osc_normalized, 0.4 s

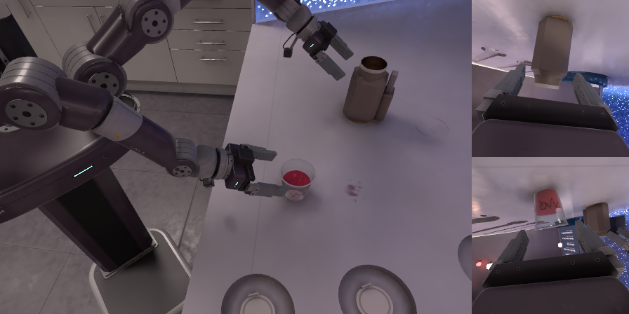R 367 427 94, 40 79 -46, -89 46 1, 94. L 232 788 158, 69 38 -62, -49 87 0, 94. Camera 693 122 683, -55 34 -76, 59 81 -6

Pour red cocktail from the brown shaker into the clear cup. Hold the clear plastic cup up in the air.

done
